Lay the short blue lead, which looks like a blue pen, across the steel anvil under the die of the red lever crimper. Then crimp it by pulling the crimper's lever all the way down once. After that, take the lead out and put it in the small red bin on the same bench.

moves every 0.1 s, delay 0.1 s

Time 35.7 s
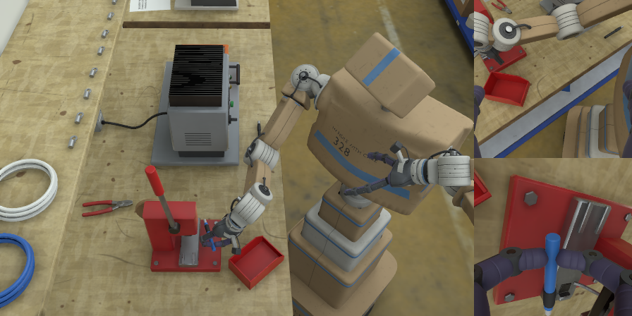C551 R485811413452587492414451483005t500488630i500510630e521784479 L583734424433561542556503583126t500575646i500426647e654725361

R516466491474517497500t500518487i500472478
R516471490474521494500
R519478489477524489500i500472477
R523485490482525486500
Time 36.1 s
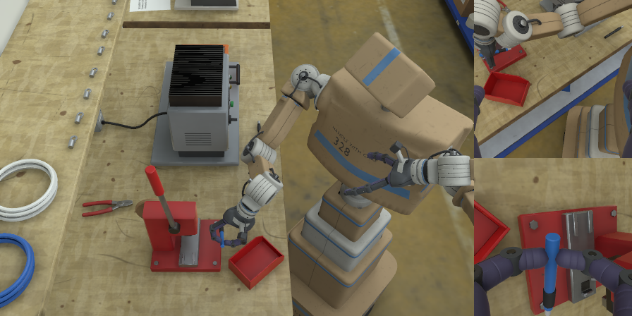C551 R492799408454585475412459525005t500488630i500510631e521783479 L582734424433561542555503583126t500575646i500426647e654725361

R528494491487525482500
R529502492492524481500
R528510493495522481500
R526515494496519483500
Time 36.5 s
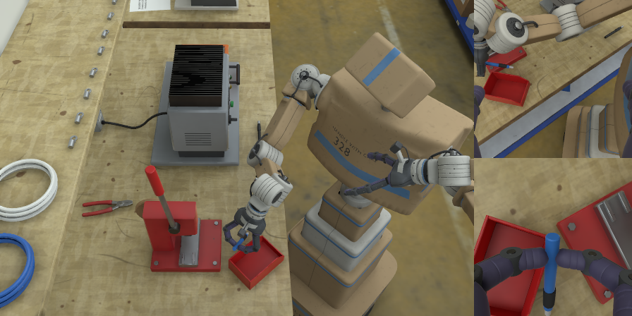C551 R504800403468592476420488559005t500488630i500510631e527779473 L583734424433561542555503583126t500575646i500426647e654725361

R520515496497514487500
R513511498498509491500
R507505500499505495500t500515489i500476481
R503500502t500512492i500481486
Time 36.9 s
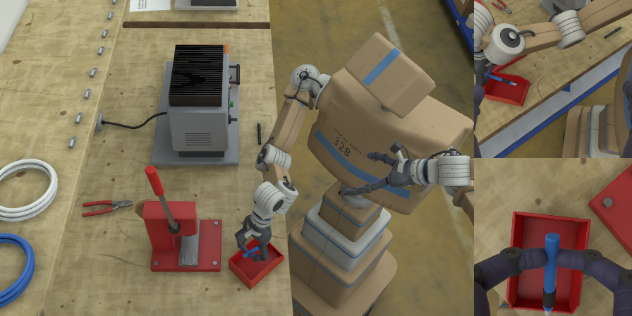C551 R510805401478595477429501571005t500488630i500510631e532780471 L583734424433561542555503583126t500575646i500426647e654725361

Rt500508495i500486491
hold
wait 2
R499499501
R499499500
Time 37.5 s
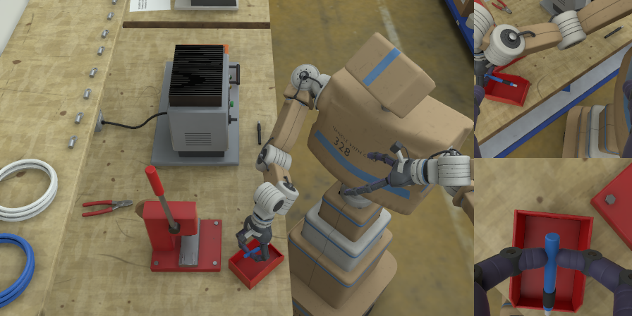C551 R510805402478595477429501571005t500488630i500510631e532780471 L583734424433561542555503583126t500575646i500426647e654725361

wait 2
R500498502
hold
R500503502499501501500
R502513502498503502500
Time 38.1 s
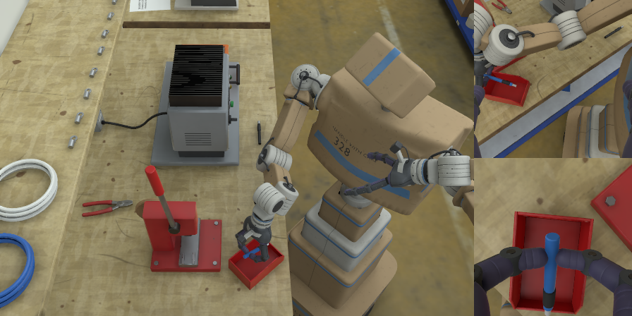C551 R510806401477595477429500571005t500488630i500510631e532780471 L583734424433561542555503583126t500575646i500426647e654725361

R503520502497504504500
R504521502496503504500
R503518503496502504500
R503515503496501505500
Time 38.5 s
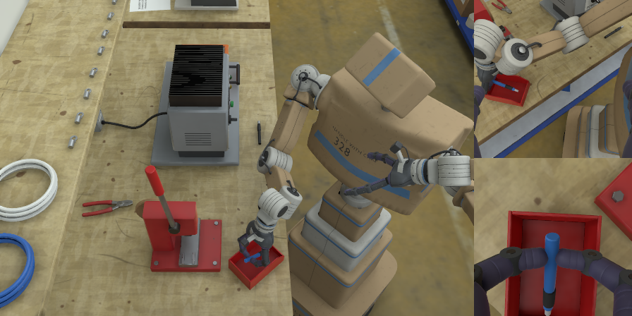C551 R511814401471592474433500574005t500488630i500510631e533787474 L583734424433561542555503583126t500575646i500426647e654725361

R502511503497500504500
hold
hold
hold
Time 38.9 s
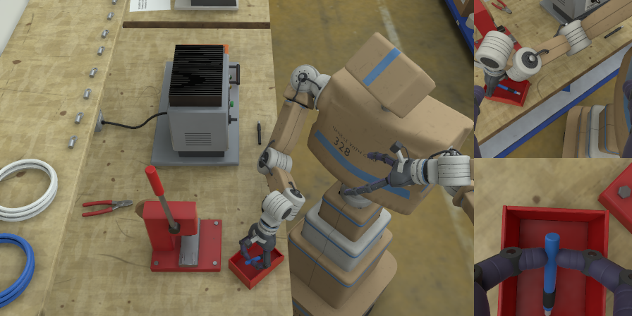C551 R511818401468590471433500574005t500488630i500510631e533790476 L583734424433561542555503583126t500575646i500426647e654725361

Rt500504498i500492496
R500498502t500500501i500499500
R500497502499500500500t500498500i500502500
Rt500496500i500504500
Rt500490499i500512499
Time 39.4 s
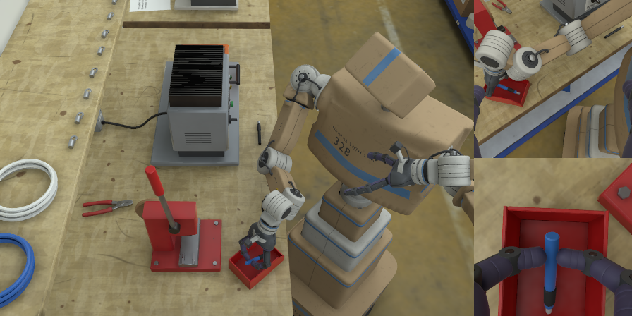C551 R511817401468590471433500574009t500485630i500511631e533790476 L583734424433561542555503583126t500575646i500426647e654725361

R500498501t500480501i500523501
R500490502496499502500t500482503i500521503
R500480504492498504500
R501471507488496505500
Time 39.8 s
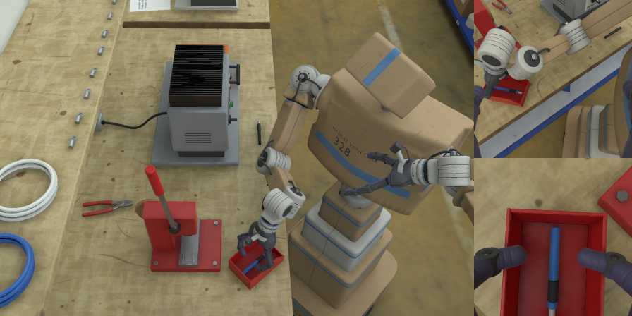C551 R511814402466587465432502573050t500466633i500533633e530790478 L583734424433561542555503583126t500575646i500426647e654725361

R502465510485495505500
R504466513485495504500
R505468514487495503500
R504474512490496502500
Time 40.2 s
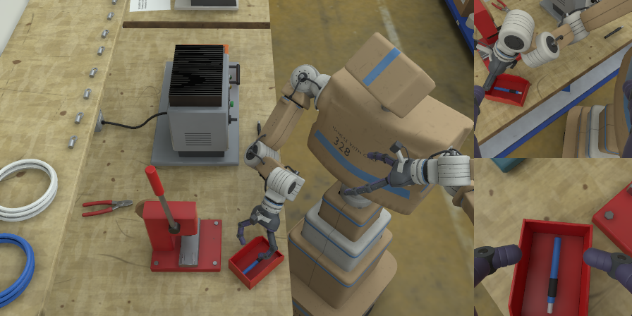C551 R513800405464576446426512566053t500465633i500534634e521791486 L582734424433561542555503583126t500575646i500426647e654725361

R503481510493497501500
R501489506496498501500
hold
hold
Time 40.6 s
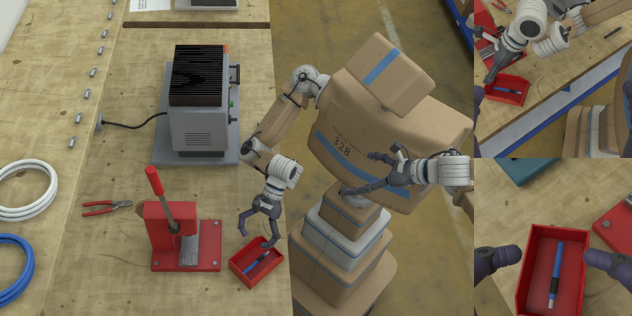C551 R513795407464572440424515563053t500465633i500535634e518791488 L582734424433561542555503583126t500575646i500426647e654725361

hold
R501499502
hold
hold
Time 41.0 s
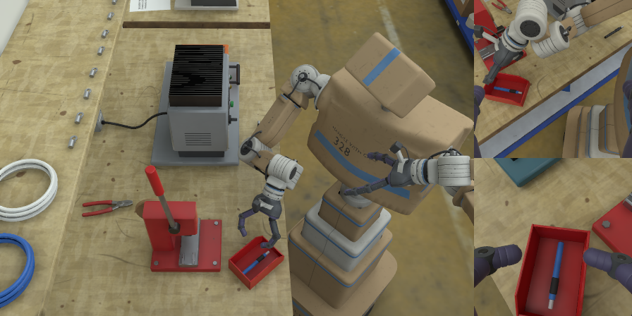C551 R513795407464572440424515563053t500465633i500535634e518791488 L583734424433561542555503583126t500575646i500426647e654725361

hold
hold
hold
hold
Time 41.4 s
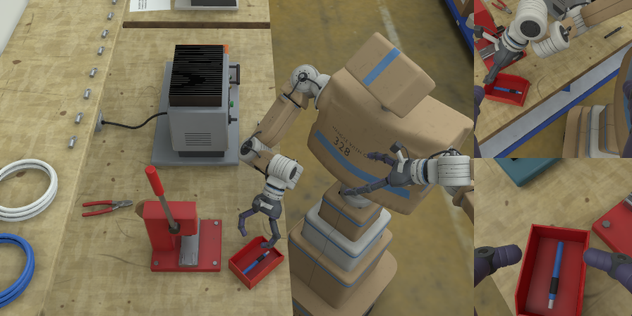C551 R513795407464572440424515563053t500465633i500535634e518791488 L583734424433561542555503583126t500575646i500426647e654725361

done
